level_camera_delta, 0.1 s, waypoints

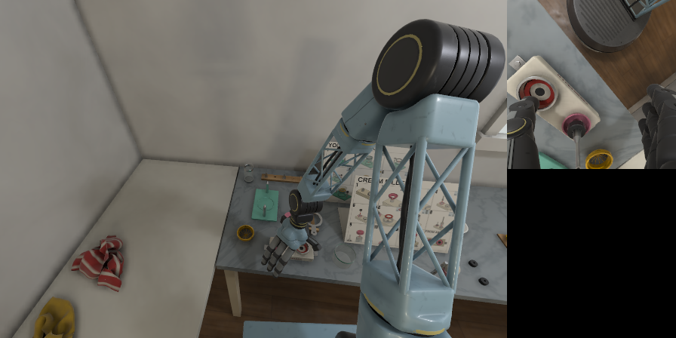R 129 834 424, -12 99 -12, -75 -17 -64, 152, tips 0 -92 175, 30 91 178, 0 90 178, -30 91 178. Base. Camera 1736, 0 68 73, 100 0 0

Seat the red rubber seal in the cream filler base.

R499518506500500500500t500500500i500500500m500500500r500500500 B500500499
